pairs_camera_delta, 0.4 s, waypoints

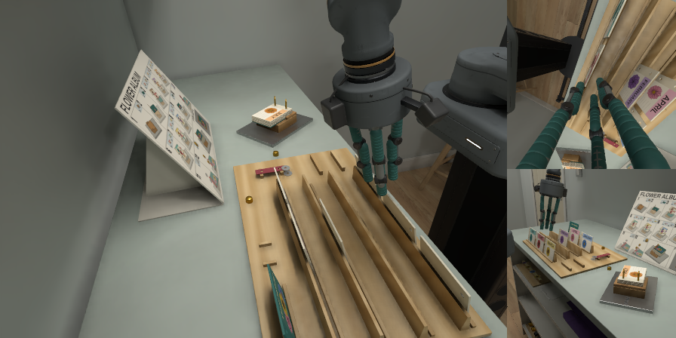R 219 16 529, 32 74 59, -22 67 -71, 31. Camera 461, -9 -81 -58

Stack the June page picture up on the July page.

position x=+16 y=+25 z=-18 rotation rx=+1.0 ry=+5.6 rz=+3.5
